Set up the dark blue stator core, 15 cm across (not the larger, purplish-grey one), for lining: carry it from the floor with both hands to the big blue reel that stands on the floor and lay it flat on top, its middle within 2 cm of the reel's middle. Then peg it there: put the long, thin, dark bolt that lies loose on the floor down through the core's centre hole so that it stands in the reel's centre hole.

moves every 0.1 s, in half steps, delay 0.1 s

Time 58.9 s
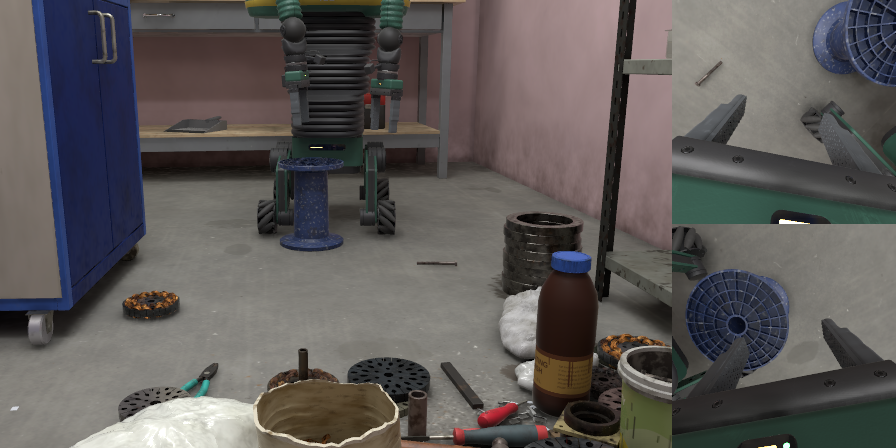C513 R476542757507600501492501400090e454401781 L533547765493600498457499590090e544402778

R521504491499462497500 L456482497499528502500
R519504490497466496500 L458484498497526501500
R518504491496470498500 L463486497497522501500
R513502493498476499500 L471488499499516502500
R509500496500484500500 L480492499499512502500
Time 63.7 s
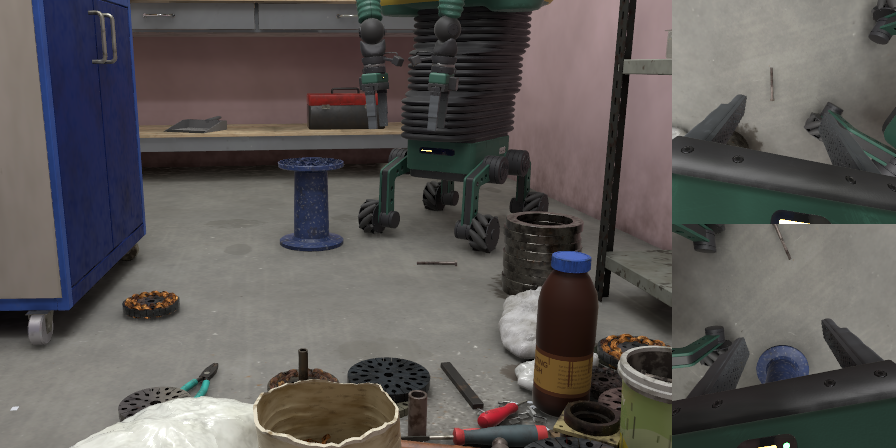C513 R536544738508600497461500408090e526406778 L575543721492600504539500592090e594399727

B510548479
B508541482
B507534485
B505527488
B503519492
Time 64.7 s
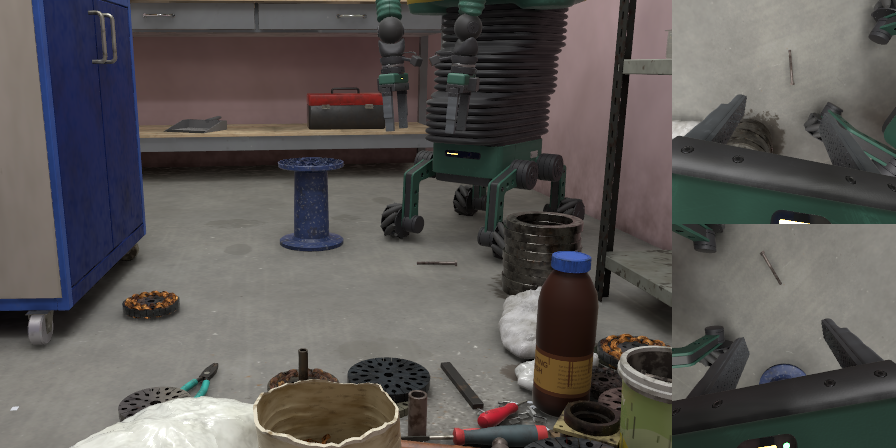C513 R544544727508600496455500411090e538406766 L582543708492600504545500589090e603399710

hold
B501500500
B505500500
B511500501
B517500502
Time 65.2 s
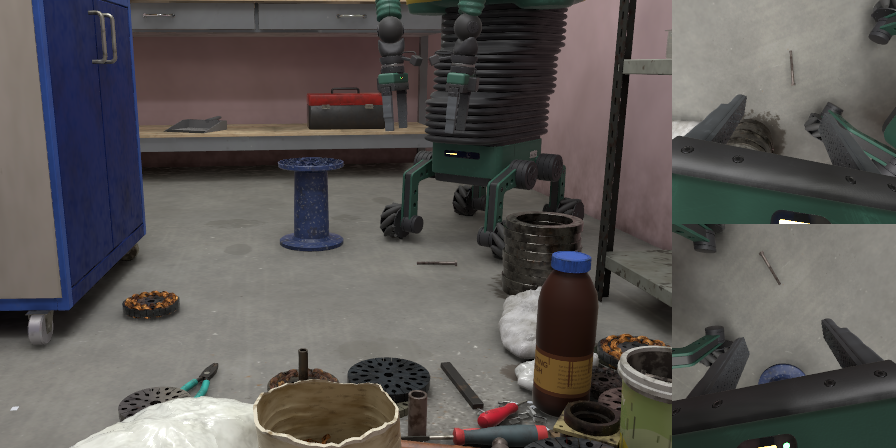C513 R543543725508600496455500411090e537406764 L581543706492600504545500590090e601399708

B523500502
B528500502
B534500503
B539501503
B544501503
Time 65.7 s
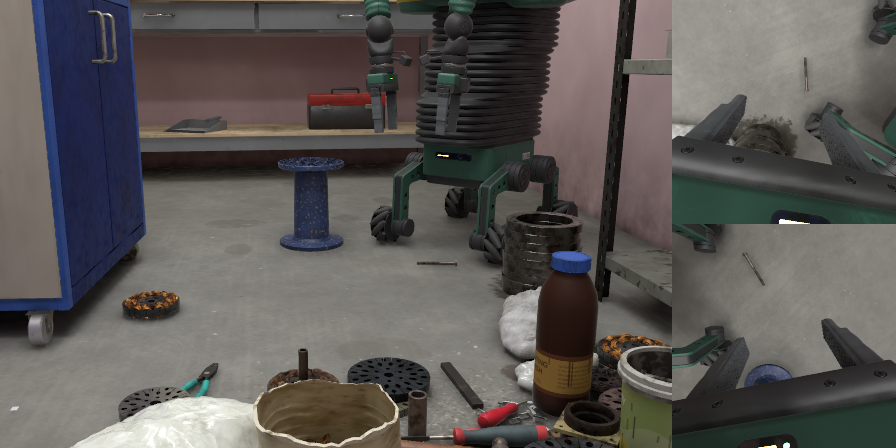C513 R533543712508600496456500410090e527406750 L571543693492600504544500590090e592399695

B549501504
B553500505
B557501505
B560501505
B564501505
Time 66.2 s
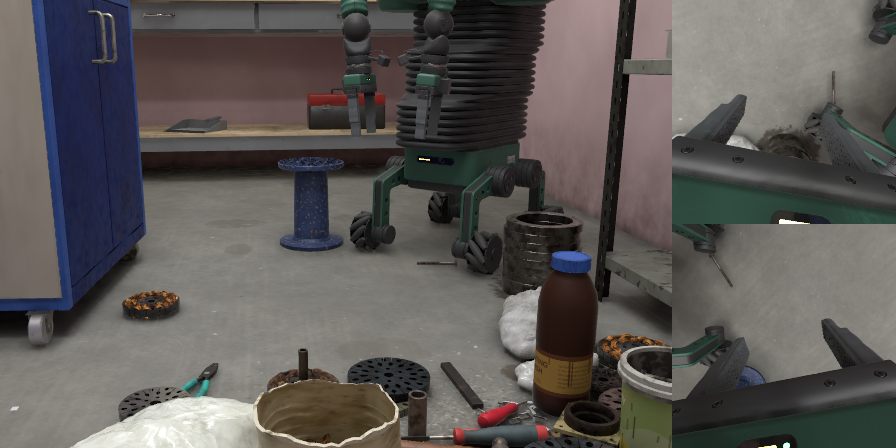C513 R515544687508600497458500409090e509406725 L554543669492600504542500591090e575399671

B566501506
B568501506
B570501506
B572501506
B572501506
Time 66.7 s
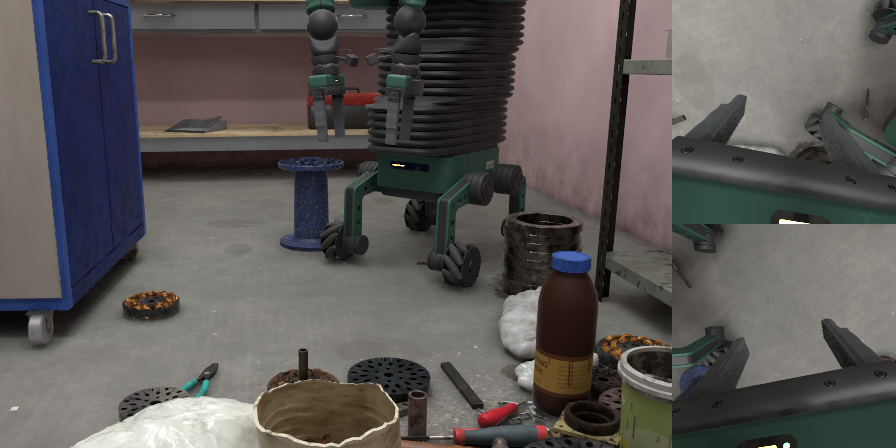C513 R494544655508600497460500408090e486406693 L533543638492600504540500592090e553399641

B572501506
B572501506
B572501506
B570501506
B568501505
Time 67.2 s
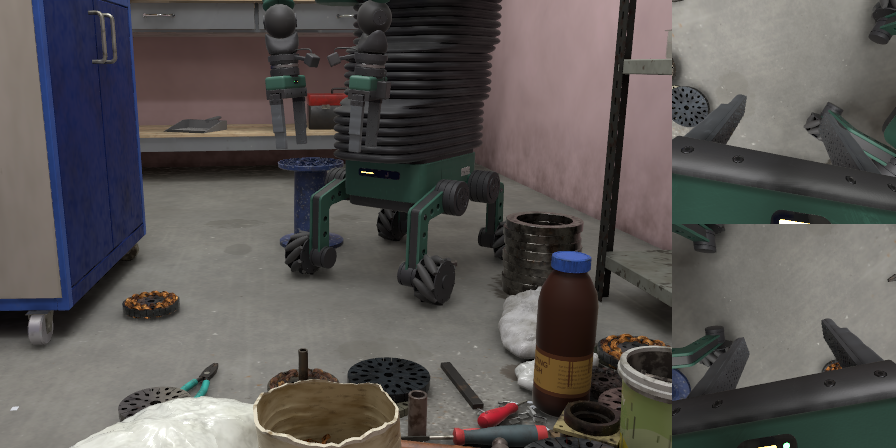C513 R470544618508600497462500407090e463406659 L509544602492600504538500593090e532399608

B566501505
B564501505
B560501505
B557501505
B553501505
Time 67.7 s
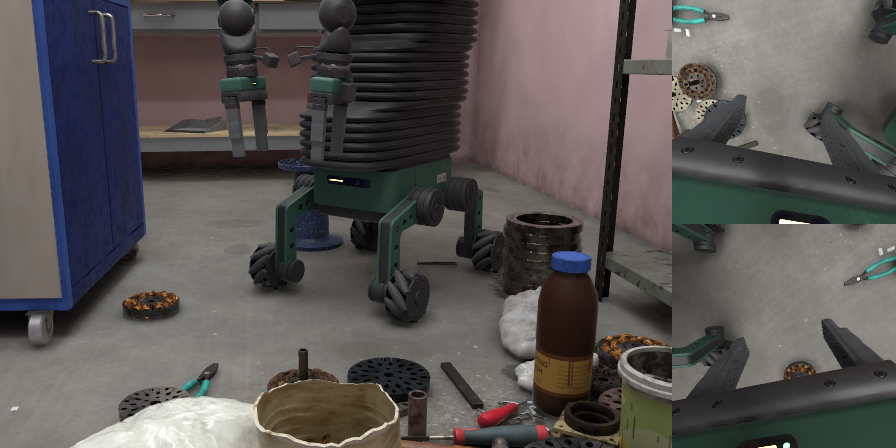C513 R454544592508600497464500407090e444406630 L493543576492600503536500593090e514399580

B548501504
B543500503
B539500503
B534500503
B528501503
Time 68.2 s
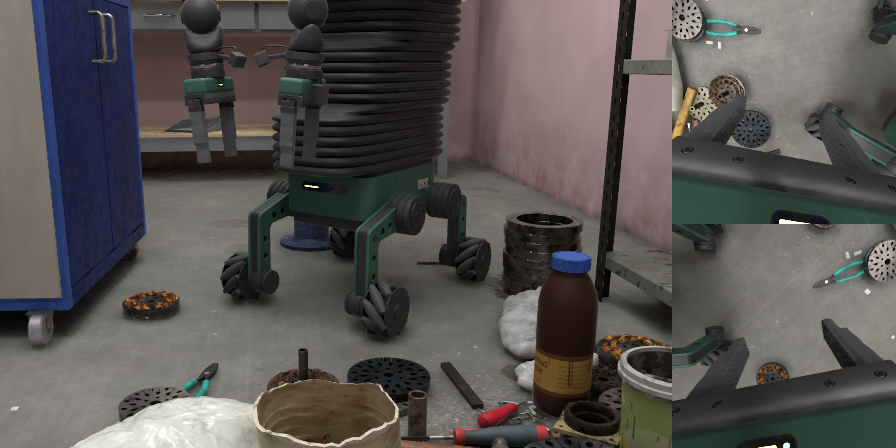C513 R441544572508600497465500406090e432406609 L481543557492600503535500594090e502399561

B522501502
B517500501
B511500501
hold
B502500505
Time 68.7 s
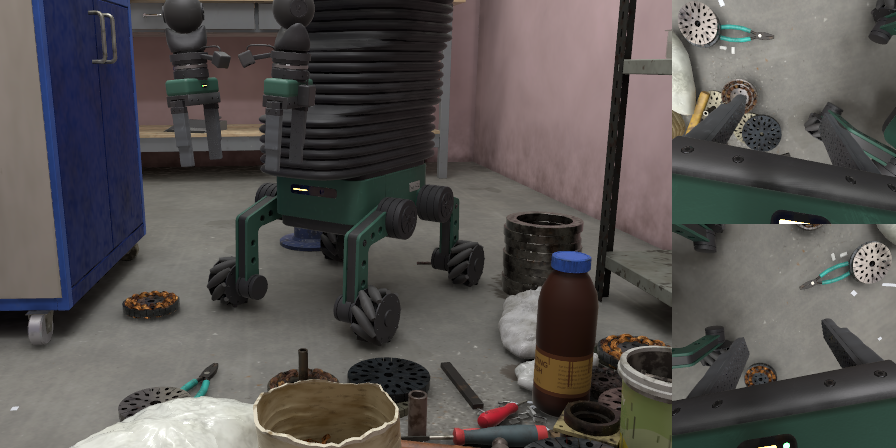C513 R437544564508600498466501406090e428406602 L478544550492600503534500594090e498399554

B503500515
B507501528
B510501540
B512501551
B514502560
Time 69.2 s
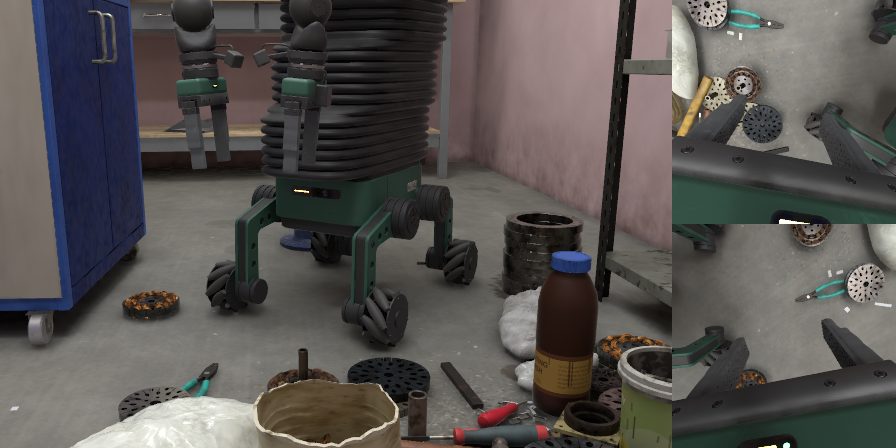C513 R447544552508600498477500403090e433406589 L489543543492600502523500597090e509399549

B516503566
B517503571
B518502575
B518502575
B517503573
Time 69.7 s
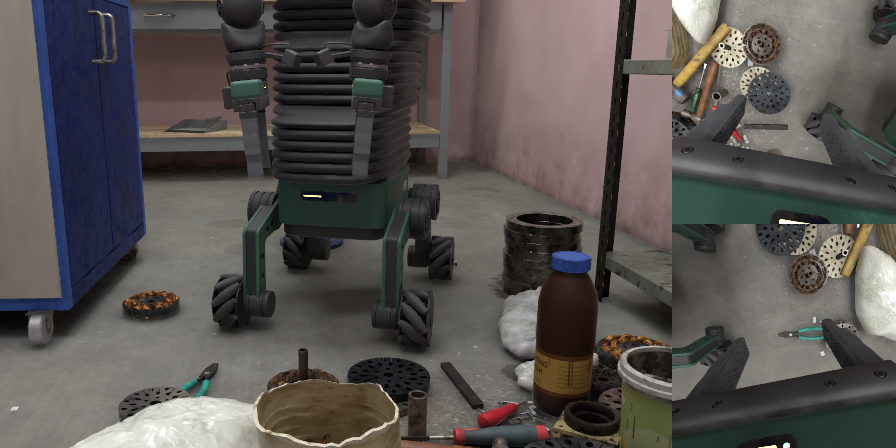C513 R478544528508600501507500400090e451406561 L520543531491600500493500600090e535399544

B516503569
B515502563
B513501554
B511501544
B508501533
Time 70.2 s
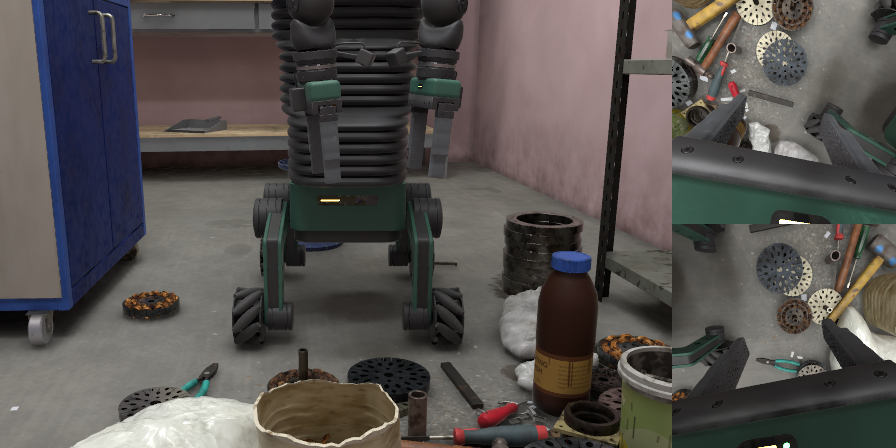C513 R501544518508600503527501404090e471406543 L542543529491600498473500596090e556399544

B505501521
B502500509
hold
hold
hold
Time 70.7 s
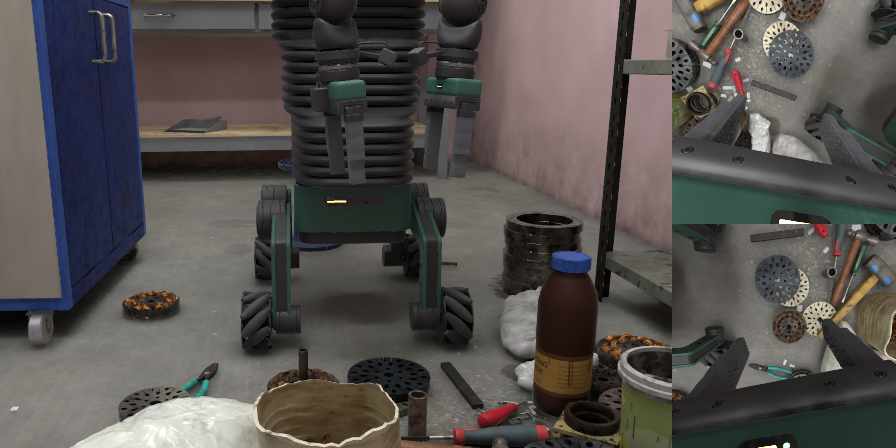C513 R505544516508600503530500405090e475406540 L546543529491600497469500595090e560399545

hold
hold
R499498502 L499498502
R499504502e498510499 L499504502e503510499
R500514500e498520499 L500514500e504518500
R500522500e500528500 L500522500e502526501
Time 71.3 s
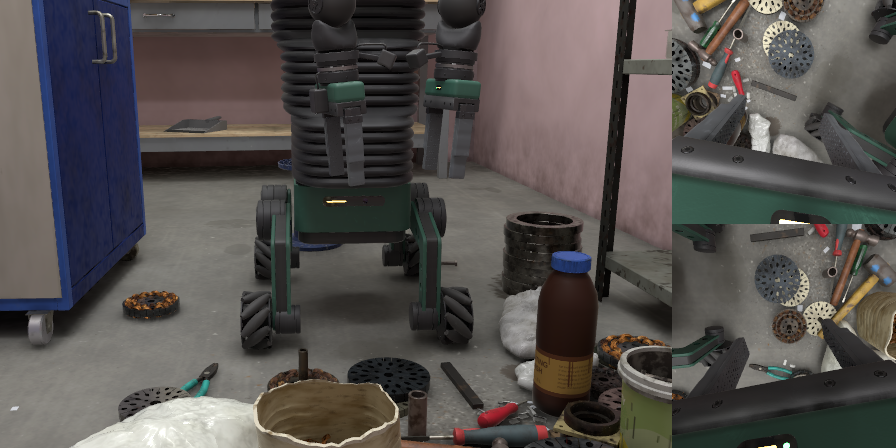C513 R505546516508600503530500405090e474408540 L546546529492600497470500595090e560400545

R500528500e500534500 L499528502e500532500
R500534500e500540500 L499534502e500540500
R499542502e500548500 L500542500e503548499
R499552502e500556500 L499552502e503556499
R500550500e498556499 L499550502e503554499
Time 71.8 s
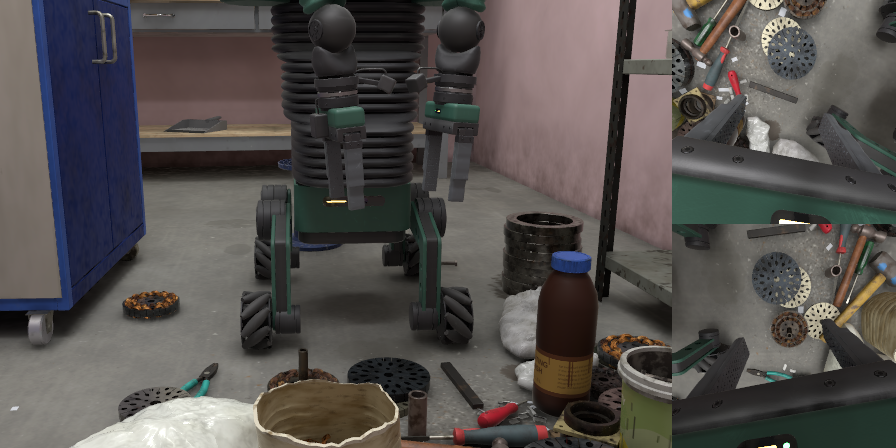C513 R505558516508600503530500405090e475419540 L546558529492600498470500595090e560412545

R500542500e498548499 L500542500e500548500
R499540502e500546500 L500540500e500546500
R499544502e500548500 L500544500e500548500
R499544502e500550500 L499544502e503548499
R500536500e498542499 L500536500e500540500
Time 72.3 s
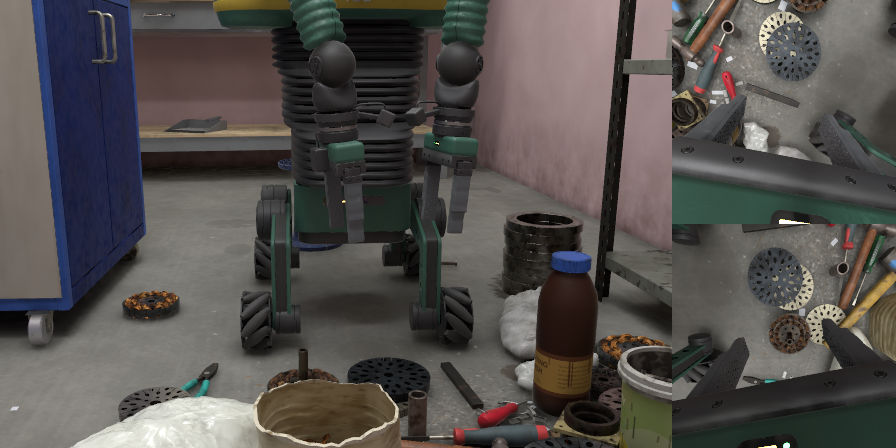C513 R505569516508600503530500405090e475432540 L546569529492600498470500595090e560424545

R500532500e498538499 L500532500e502538501
R499536502e500542500 L499536502e502542501
R499542502e500546500 L499542502e502546501
R500544500e498550499 L500544500e502548501
R500544500e498550499 L500544500e500548500
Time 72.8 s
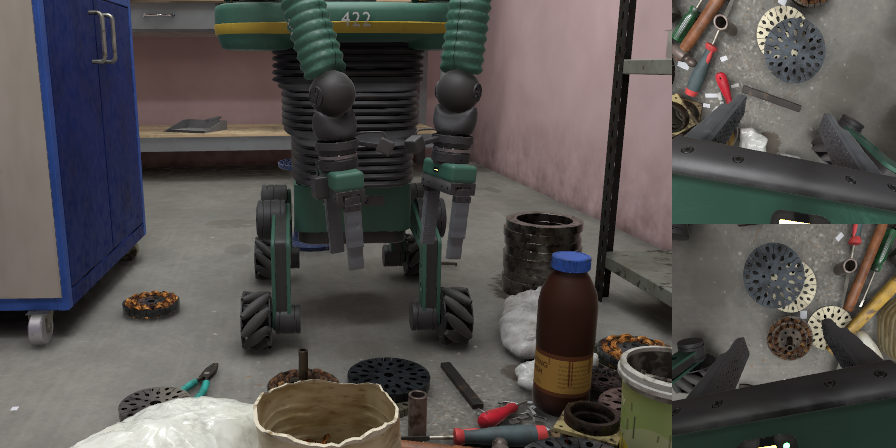C513 R505582516508600503530500405090e475443540 L546582529492600497469500595090e560435545

R500544500e500548500 L500544500e503548499
R500536500e500542500 L499536502e503542499
R500530500e498536499 L500530500e502534501
R499538502e498542499 L500538500e500542500
R499540502e500544500 L500540500e500544500
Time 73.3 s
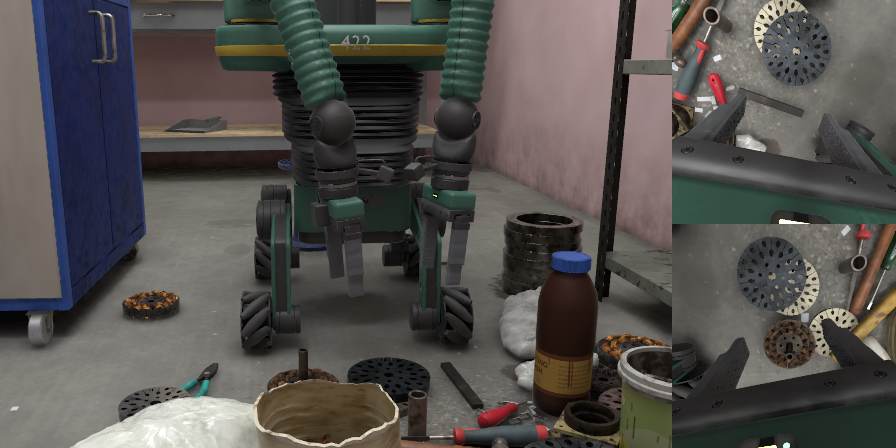C513 R505591516508600503530500405090e475454540 L546591529492600497469500595090e560447545

R500540500e500544500 L499540502e502544501
R500538500e500544500 L500538500e502544501
R500542500e498546499 L500542500e502546501
R500542500e498548499 L500542500e502548501
R499544502e498550499 L499544502e503548499
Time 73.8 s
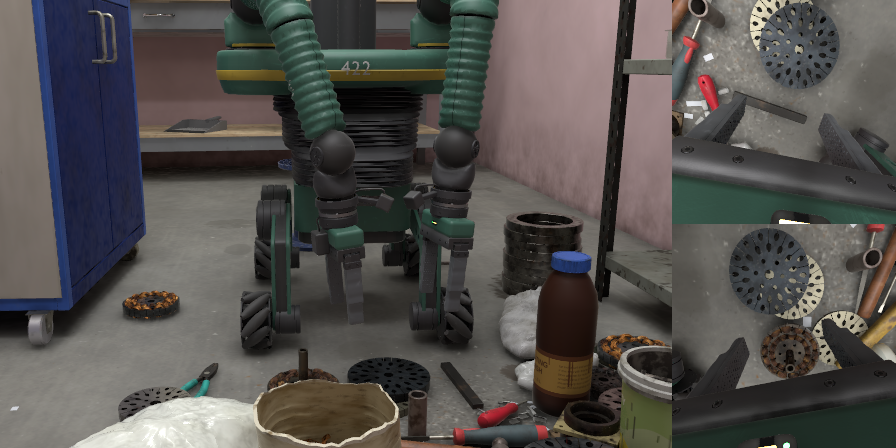C513 R505605516508600503530500405090e475466540 L546604529492600498470500595090e560458545

R499536502e500542500 L499536502e500542500
R502536501e500540500 L500536500e500540500
R502536501e500542500 L500536500e502542501
R500538500e498544499 L502538501e502542501
R500534500e498540499 L500534500e502540501
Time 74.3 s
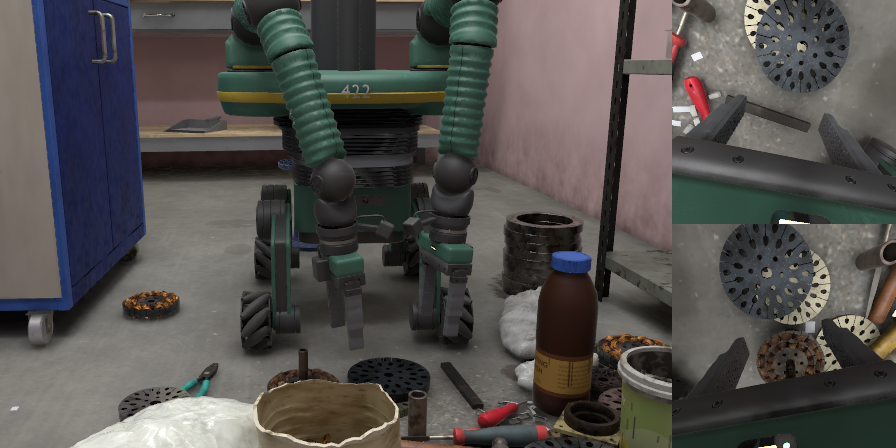C513 R505615516508600503530500405090e475477540 L546615529492600497469500595090e560469545

R500528500e498534499 L500528500e502534501
R500520500e498526499 L499522502e502526501
R500514500 L500514500
hold
hold
